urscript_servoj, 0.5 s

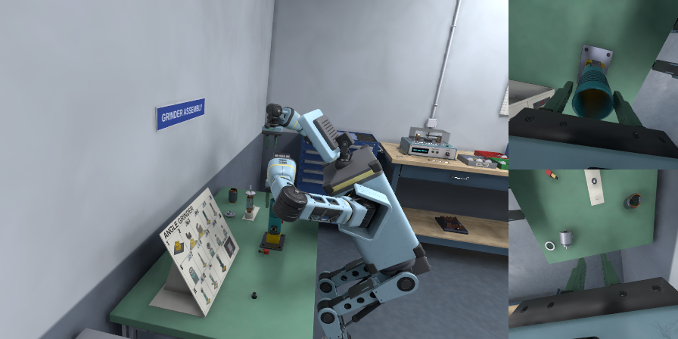R joints 159 44 -92 79 -68 116 -50, 522 -309 330, 0 1 -100, 100 0 0, 28. L joints 139 41 -81 120 -71 101 -9, 415 154 176, 0 1 -100, -100 1 0, 72. Torso joints 292. Base. Camera 293 1483 755, 17 -94 -30, -98 -19 7
servoj([2.7824, 0.7727, -1.6134, 1.3874, -1.1789, 2.0170, -0.8688]) # right
rq_move(191) # right
servoj([2.4267, 0.7095, -1.4107, 2.0955, -1.2382, 1.7567, -0.1532]) # left
rq_move(87) # left
set_torso([0.292])
set_base([0.000, 0.000, 0.0000])

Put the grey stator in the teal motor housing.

servoj([2.7134, 0.7345, -1.6294, 1.3567, -1.2210, 1.9468, -0.8869]) # right
rq_move(240) # right
servoj([2.5029, 0.6923, -1.3772, 2.0249, -1.1557, 1.8178, -0.1672]) # left
set_base([0.000, 0.000, 0.0002])
